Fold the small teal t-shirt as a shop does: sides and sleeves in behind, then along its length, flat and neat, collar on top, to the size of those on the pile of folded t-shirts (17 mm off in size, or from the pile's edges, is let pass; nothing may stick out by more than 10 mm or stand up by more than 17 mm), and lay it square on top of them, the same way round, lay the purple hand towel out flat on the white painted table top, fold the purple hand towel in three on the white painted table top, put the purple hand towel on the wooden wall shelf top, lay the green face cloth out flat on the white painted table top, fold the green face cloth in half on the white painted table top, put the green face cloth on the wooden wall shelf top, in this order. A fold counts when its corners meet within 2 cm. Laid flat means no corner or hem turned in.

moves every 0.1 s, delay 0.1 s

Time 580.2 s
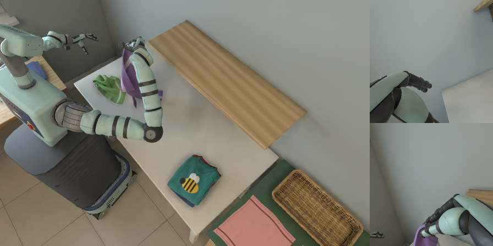C559 R438696465430551550554493584000t512535606i516544606m503543607e464729372 L361768537554584501444537426081t513510603i518413605m504410605e256764504

R502462495503503507500
R501464496504502506500
R500471497503502505500
R500479498502502504500
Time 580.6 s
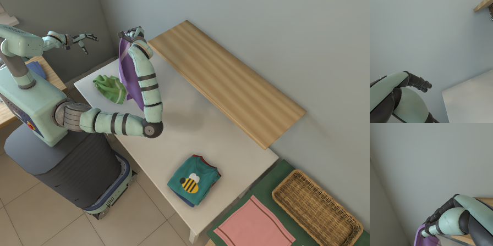C559 R438681464427542554558495581000t512535606i516544606m503543607e465720372 L361768537554584501444537426081t513510603i518413605m504410605e256764504

R500489498e501499505
R499496499e501503505
Re500500501
hold
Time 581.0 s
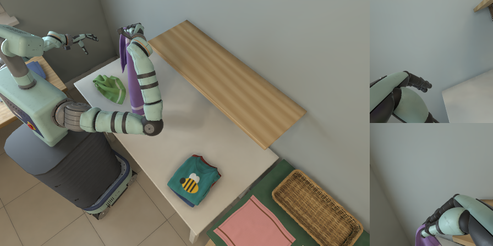C559 R439678464427540555559495581000t512535606i516544606m503543607e465719373 L361768537554584501444537426081t513510603i518413605m504410605e256764504

hold
hold
hold
hold
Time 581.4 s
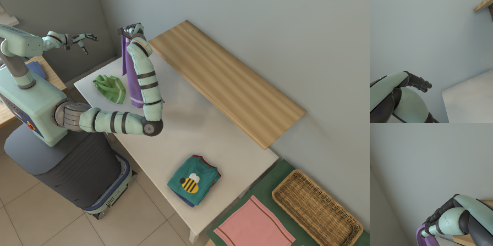C559 R438678464427540555559495581000t512535606i516544606m503543607e465719373 L361768537554584501444537426081t513510603i518413605m504410605e256764503

hold
hold
hold
hold
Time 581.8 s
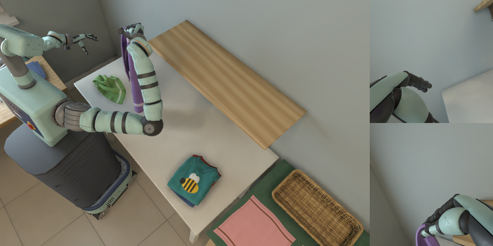C559 R438678464427540555559495581000t512535606i516544606m503543607e465719373 L361768537554584501444537426081t513510603i518413605m504410605e256764503

hold
hold
hold
hold
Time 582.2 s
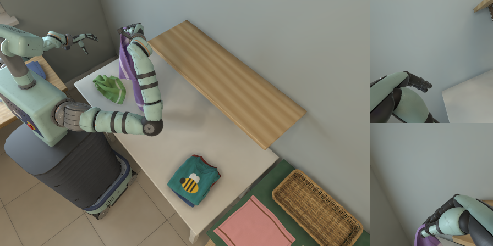C559 R439678464427540555559495581000t512535606i516544606m503543607e465719373 L361768537554584501444537426081t513510603i518413605m504410605e256764503

hold
hold
hold
hold
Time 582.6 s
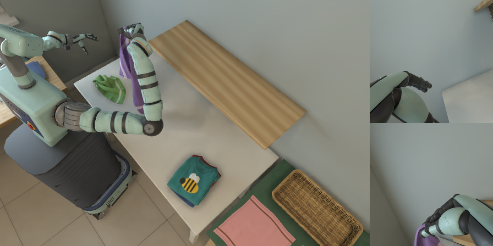C559 R438678464427540555559495581000t512535606i516544606m503543607e465719373 L361768537554584501444537426081t513510603i518413605m504410605e256764503

hold
hold
hold
hold
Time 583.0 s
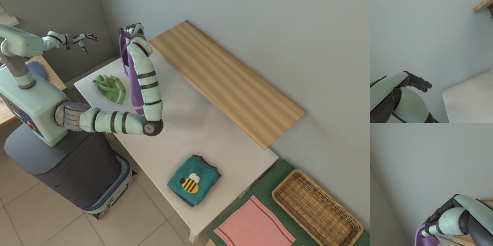C559 R439678464427540555559495581000t512535606i516544606m503543607e465719373 L361768537554584501444537426081t513510603i518413605m504410605e256764503

hold
hold
hold
hold
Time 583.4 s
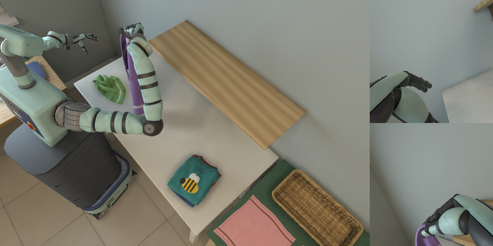C559 R439678464427540555559495581000t512535606i516544606m503543607e465719373 L361768537554584501444537426081t513510603i518413605m504410605e256764503

hold
hold
hold
hold
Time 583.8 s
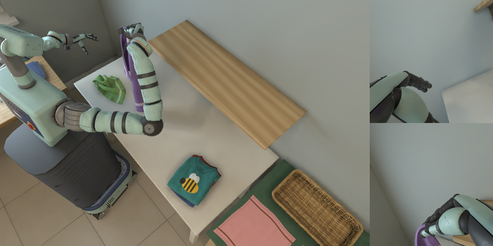C559 R439678464427540555559495581000t512535606i516544606m503543607e465719373 L361768537554584501444537426081t513510603i518413605m504410605e256764503

hold
hold
hold
hold
